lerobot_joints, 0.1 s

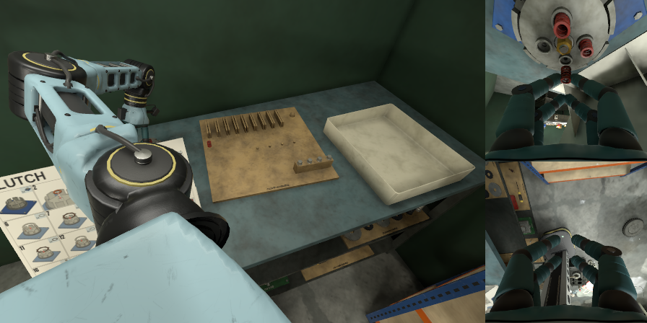R joints 93 64 -82 113 -85 100 -23, 434 -258 274, 0 0 -100, -30 -96 0, 15, tips 19 -16 131, 19 15 131, -19 16 131, -19 -16 131. L joints 73 111 -105 66 -82 94 -111, 57 681 133, -47 -24 -85, 45 -89 0, 9, tips 18 12 130, 19 -13 131, -19 -7 131, -19 4 131. Torso joints 741. Base. Head 58 49. Camera 93 68 638, 34 56 -75, 85 -52 0
{"right_j1.pos": 93.0, "right_j2.pos": 63.6, "right_j3.pos": -81.6, "right_j4.pos": 112.8, "right_j5.pos": -84.7, "right_j6.pos": 99.6, "right_j7.pos": -23.1, "right_grip.pos": 13, "right_thumb_x.pos": 18.6, "right_thumb_y.pos": -15.6, "right_thumb_z.pos": 130.6, "right_index_x.pos": 18.6, "right_index_y.pos": 15.4, "right_index_z.pos": 131.0, "right_middle_x.pos": -18.6, "right_middle_y.pos": 15.8, "right_middle_z.pos": 130.7, "right_ring_x.pos": -18.6, "right_ring_y.pos": -15.6, "right_ring_z.pos": 130.7, "left_j1.pos": 72.5, "left_j2.pos": 110.7, "left_j3.pos": -104.8, "left_j4.pos": 66.1, "left_j5.pos": -82.0, "left_j6.pos": 94.1, "left_j7.pos": -110.7, "left_grip.pos": 8, "left_thumb_x.pos": 18.5, "left_thumb_y.pos": 12.2, "left_thumb_z.pos": 130.2, "left_index_x.pos": 18.6, "left_index_y.pos": -13.4, "left_index_z.pos": 130.7, "left_middle_x.pos": -18.6, "left_middle_y.pos": -6.9, "left_middle_z.pos": 130.6, "left_ring_x.pos": -18.6, "left_ring_y.pos": 4.0, "left_ring_z.pos": 131.0, "t1.pos": 740.6, "forward.pos": 0.0, "left.pos": 0.0, "turn_left.pos": 0.0, "pan.pos": 58.5, "tilt.pos": 48.7}

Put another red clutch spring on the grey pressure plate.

{"right_j1.pos": 93.0, "right_j2.pos": 63.6, "right_j3.pos": -81.6, "right_j4.pos": 112.7, "right_j5.pos": -84.7, "right_j6.pos": 99.6, "right_j7.pos": -23.1, "right_grip.pos": 13, "right_thumb_x.pos": 18.6, "right_thumb_y.pos": -15.6, "right_thumb_z.pos": 130.4, "right_index_x.pos": 18.6, "right_index_y.pos": 15.2, "right_index_z.pos": 130.9, "right_middle_x.pos": -18.6, "right_middle_y.pos": 15.8, "right_middle_z.pos": 130.7, "right_ring_x.pos": -18.6, "right_ring_y.pos": -15.3, "right_ring_z.pos": 130.3, "left_j1.pos": 72.6, "left_j2.pos": 110.8, "left_j3.pos": -105.8, "left_j4.pos": 66.6, "left_j5.pos": -81.9, "left_j6.pos": 92.6, "left_j7.pos": -110.6, "left_grip.pos": 0, "left_thumb_x.pos": 18.5, "left_thumb_y.pos": 3.3, "left_thumb_z.pos": 126.6, "left_index_x.pos": 18.6, "left_index_y.pos": 1.5, "left_index_z.pos": 124.4, "left_middle_x.pos": -18.6, "left_middle_y.pos": 7.8, "left_middle_z.pos": 122.7, "left_ring_x.pos": -18.6, "left_ring_y.pos": -11.6, "left_ring_z.pos": 122.6, "t1.pos": 740.6, "forward.pos": 0.0, "left.pos": 0.0, "turn_left.pos": 0.0, "pan.pos": 58.4, "tilt.pos": 48.7}
